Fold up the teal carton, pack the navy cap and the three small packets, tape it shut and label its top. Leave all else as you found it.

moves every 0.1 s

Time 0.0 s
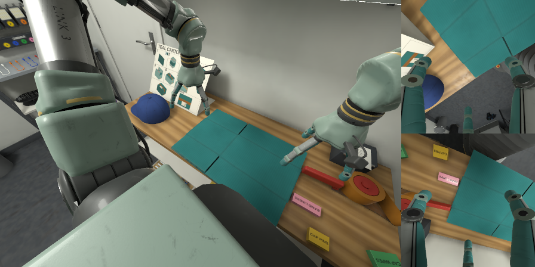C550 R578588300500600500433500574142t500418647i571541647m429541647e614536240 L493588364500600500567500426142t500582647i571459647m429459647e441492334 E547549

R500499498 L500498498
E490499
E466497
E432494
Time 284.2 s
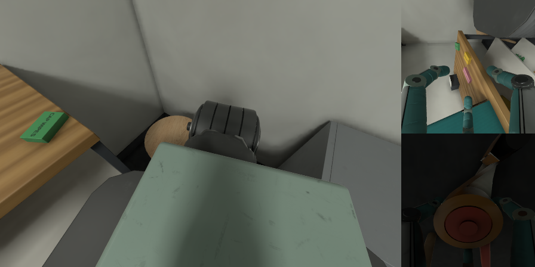C555 R528747337500600500417500445099t500443647i549529647m449530647e526618342 L410536200502542591549578462079t500548647i541477646m459476647e442545095 E425554

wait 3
R504497498
R508496496
R517495491e511498499
R525494487e519497498
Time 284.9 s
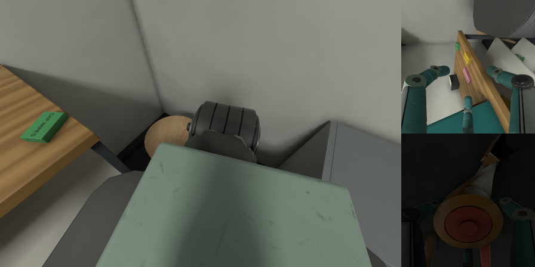C555 R529746336500600500417500445099t500443647i549529647m449530647e528617342 L410536200502542591549578462079t500548647i541477646m459476647e442545095 E425554

R533493483
R536492482
R537492481
R538492481
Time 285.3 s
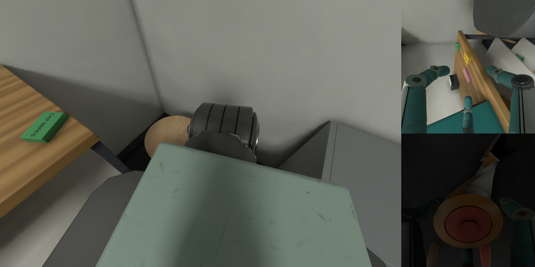C555 R540745330500600500417500445099t500443647i549529647m449530647e536616340 L410536200502542591549578462079t500548647i541477646m459476647e442545095 E425554

R538491481
R537489481
R533483483
R528477486
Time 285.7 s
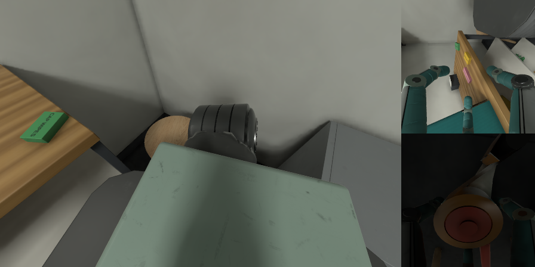C555 R551742324500600500417500445099t500443647i549529647m449530647e546614337 L410536200502542591549578462079t500548647i541477646m459476647e442545095 E425554

R521467490e515476516
R515458492
R510450495
R507446496
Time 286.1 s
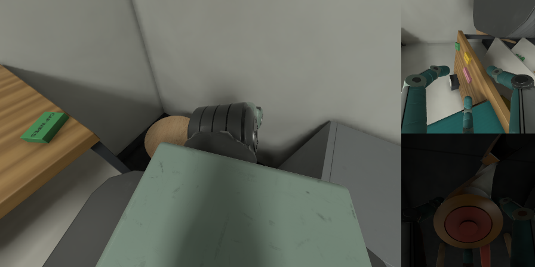C555 R557731321500600500417500445099t500443647i549529647m449530647e550606343 L410537200502542591549578462079t500548647i541477646m459476647e442545095 E425554

R505445498
R504448498i454472484
R503457498
R502468498
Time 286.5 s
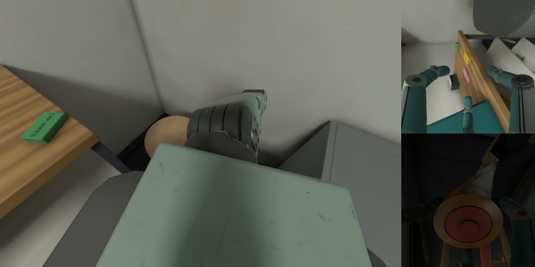C555 R558717321500600500417500445099t500443647i549528647m449530647e552594351 L410537200502542591549578462079t500548647i541477646m459476647e442545095 E425554

R501480499
hold
hold
hold
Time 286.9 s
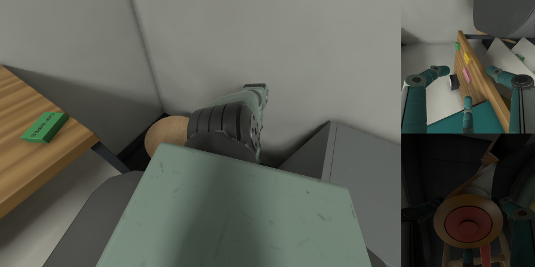C555 R558711320500600500417500445099t500443647i549528647m449530647e552590353 L410537200502542591549578462079t500548647i541477646m459476647e442545095 E425554

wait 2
R501496500 L501497500
R501493500e498495501 L501493500e500495500
R500488500e498490501 L501488499e500490500
R500482500e498484501 L500483499e500484500
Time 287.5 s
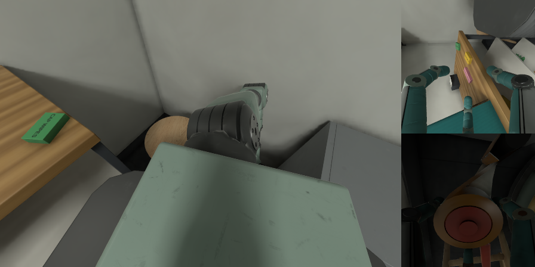C555 R559710320500600500417500445099t500443647i549528647m449530647e551590353 L410536200502542591549578462079t500548647i541477646m459476647e442545095 E425555

R500477500e499479500 L500479499e501479500
R500472500e500473501 L501474499e500474500
R500467500e500469502 L501468500e499471501
R500464500e500467503 L501465500e497470501
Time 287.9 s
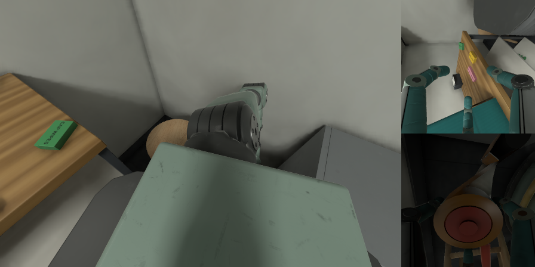C555 R559710320500600500417500445099t500443647i549528647m449530647e551589354 L410536200502542591549578462079t500548647i541477646m459476647e442544095 E425555

R500466500e500468502 L501466500e497471501
R500468500e500469501 L501469499e499471501
R500470499e500471500 L501470499e500471500
R500469499e500471500 L501470499e500471500
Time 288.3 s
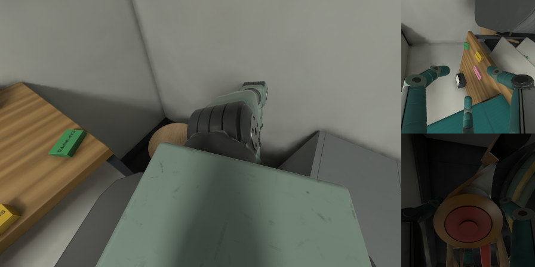C555 R559709320500600500417500445099t500443647i549528647m449530647e551589354 L410535200502542591549578462079t500548647i541477646m459476647e441545095 E425554

R500469499e500470500 L501470500e500471500
R500468500e501469500 L500469500e500470500
R500469500m547470485e501469500 L500470500e500470500
R501468500e500469500 L501469499e500470500
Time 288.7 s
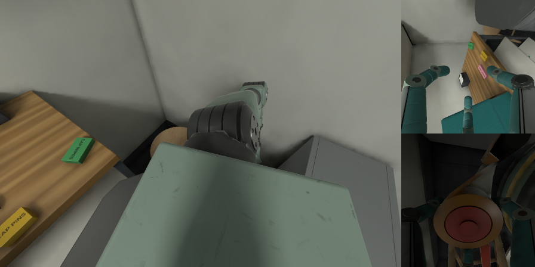C555 R558709320500600500417500445099t500443647i549528647m449530647e551588354 L410535200502542591549578462079t500548647i541477646m459476647e441544095 E425554

R501467500e500469501 L501468499e500470500
R501469500e500471500 L501471499e500471500
R500469500e500470500 L501470500e500471500
R500468500e500470500 L501469500e500470500
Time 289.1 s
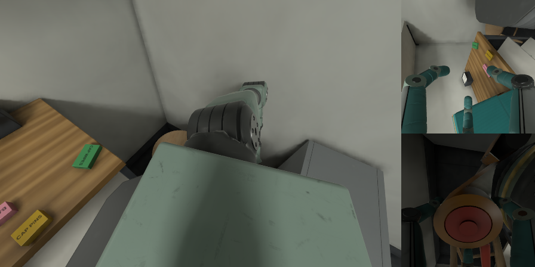C555 R559709320500600500417500445099t500442647i549528647m449530647e551589354 L410535200502542591549578462079t500548647i541477646m459476647e441545095 E425554

R500469500e500470500 L501469500e500470500
R500470500e500471500 L501470499e501471500
R500470500e501471500 L501471499e500472500
R500470499e501471500 L501472499e501472500
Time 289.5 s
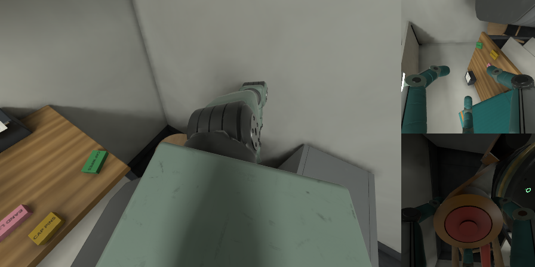C555 R559709320500600500417500445099t500442647i549528647m449530647e551588354 L410535200502542591549578462079t500548647i541477646m459476647e441544095 E425554

R500469499e500471500 L501471499e500472500
R501469500e500470500 L501470499e500471500
R501468500e500469500 L501469499e500470500
R500468500e500469500 L501468500e500469500
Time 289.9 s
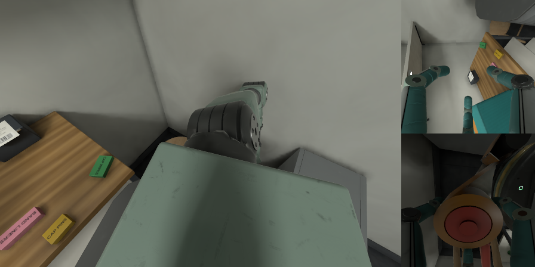C555 R559709320500600500417500445099t500442647i549528647m449530647e551589354 L410535200502542591549578462079t500548647i541477646m459476647e441545095 E425554

R500468500e500469500 L501469500e500469500
R500468500e500469500 L501469500e500469500
R500468500e500469500 L501469499e501469500
R500468499e501469500 L501469499e501469500
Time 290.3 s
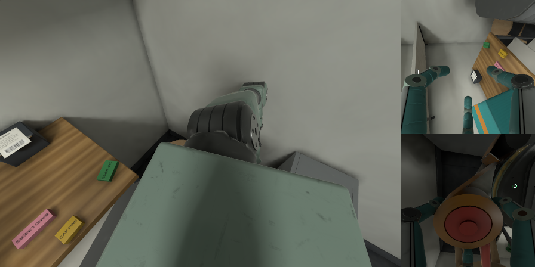C555 R559709320500600500417500445099t500442647i549528647m449530647e551589354 L410535200502542591549578462079t500548647i541477646m459476647e441545095 E425554

R500469499e501470500 L501470499e501470500
R501471499e501472499 L501472499e501472500
R501475500e500475498 L501476499e503473499
R501481500e500480498 L501482499e503478499
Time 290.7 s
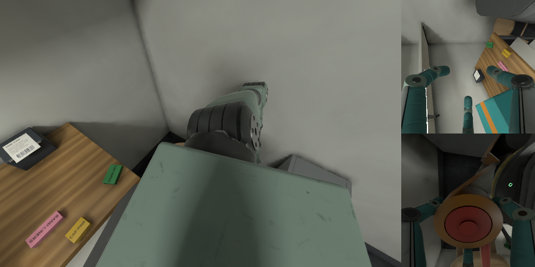C555 R559710320500600500417500445099t500442647i549528647m449530647e551590354 L410535200502542591549578462079t500548647i541477646m459476647e441545095 E425554

R500486500 L501487499e502485499
hold
hold
hold
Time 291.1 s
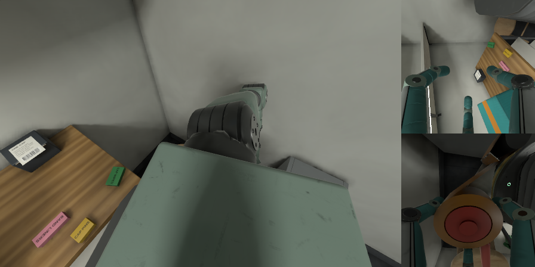C555 R558711320500600500417500445099t500442647i549528647m449530647e551591353 L410537200502542591549578462079t500548647i541477646m459476647e442545095 E425554

hold
hold
E510498
E532495
E563492
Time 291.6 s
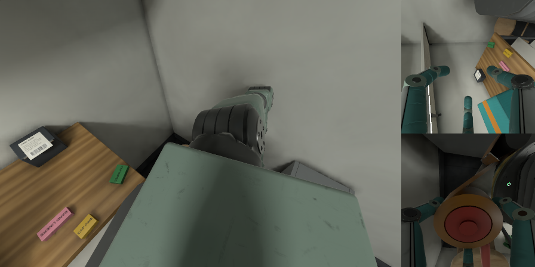C555 R565711316500600500413500451099t500442647i549528647m449530647e560591349 L408537206509542590547578459079t500548647i541477646m459476647e433546099 E429554

E595488
E623484
E643481
E653480
